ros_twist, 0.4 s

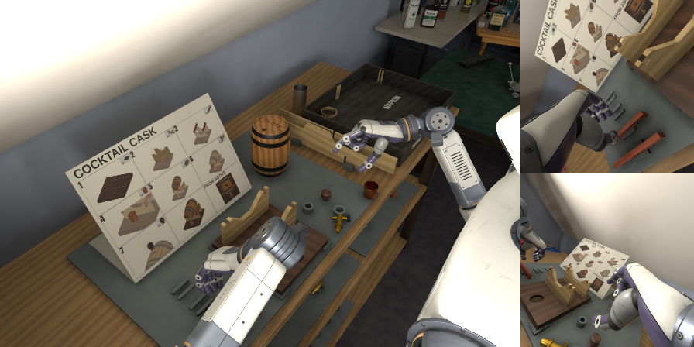R 445 -306 1011, 34 55 -76, 74 34 58, 46, tips 15 5 125, 15 88 125, 6 44 74, -10 41 66, -21 39 60. L 473 126 916, -1 31 -95, -100 5 3, 28, tips 15 -25 124, 21 -68 125, 4 -68 126, -13 -69 122, -28 -71 109. Camera 118 442 1653, 48 -58 -66, -77 -63 0

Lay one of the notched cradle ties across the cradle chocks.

right_twist: {linear: {x: 0.000, y: 0.000, z: 0.000}, angular: {x: 0.00, y: 0.00, z: 0.00}}
right_gripper: {position: 0.046}
right_thumb: {thumb_x: 0.000, thumb_y: 0.000, thumb_z: 0.000}
right_index: {index_x: 0.000, index_y: 0.000, index_z: 0.000}
right_middle: {middle_x: 0.000, middle_y: 0.000, middle_z: 0.000}
right_ring: {ring_x: 0.000, ring_y: 0.000, ring_z: 0.000}
right_little: {little_x: 0.000, little_y: 0.000, little_z: 0.000}
left_twist: {linear: {x: -0.005, y: 0.020, z: -0.056}, angular: {x: 0.13, y: -0.04, z: 0.08}}
left_gripper: {position: 0.028}
left_thumb: {thumb_x: 0.000, thumb_y: 0.000, thumb_z: 0.000}
left_index: {index_x: 0.000, index_y: 0.000, index_z: 0.000}
left_middle: {middle_x: 0.000, middle_y: 0.000, middle_z: 0.000}
left_ring: {ring_x: 0.000, ring_y: 0.000, ring_z: 0.000}
left_little: {little_x: 0.000, little_y: 0.000, little_z: 0.000}
